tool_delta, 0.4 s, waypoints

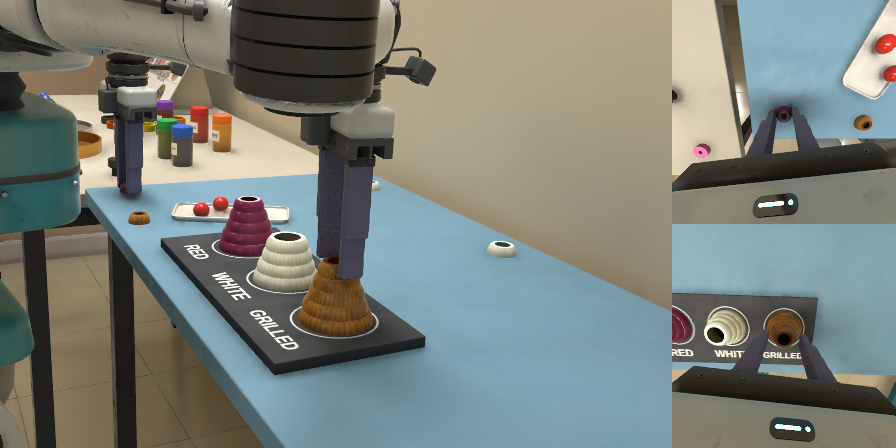R 18 274 793, 0 100 0, 35 0 -94, 57. L -332 339 1301, 0 100 0, 58 0 -81, 30. Camera 361, 2 29 96, 100 -5 0

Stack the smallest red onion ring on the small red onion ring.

R526485472501504499500 L501529464500500503499
